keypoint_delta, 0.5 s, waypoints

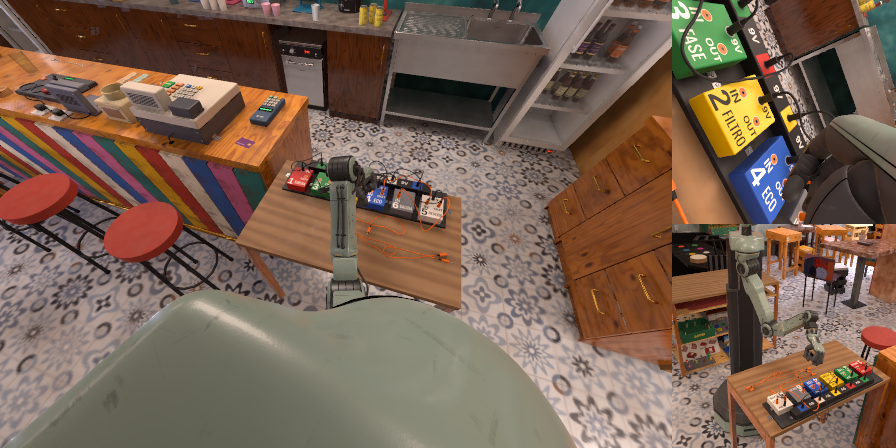R 118 646 542, 44 89 -14, 13 10 99, 8, tips 22 37 129, 24 75 130, 8 52 90, -14 48 80. Base. Head 38 57. Camera 772, 0 84 55, 100 0 0

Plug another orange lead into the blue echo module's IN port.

R522501443455510477461515475t500500500i500500500m499500500r500501499 B500500500 E499500
